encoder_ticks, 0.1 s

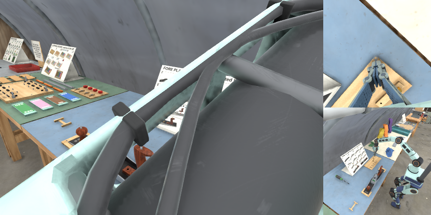R joints 16 60 16 59 -16 63 -145, 675 -89 27, 0 1 -100, -57 -82 -1, 0. Torso joints 309. Base. Camera 136 -51 423, 75 53 -41, 59 -81 4
2230,2728,2235,2722,1871,2763,394,0,309,0,0,2048

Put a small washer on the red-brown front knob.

2229,2735,2236,2711,1869,2767,387,0,309,0,0,2048
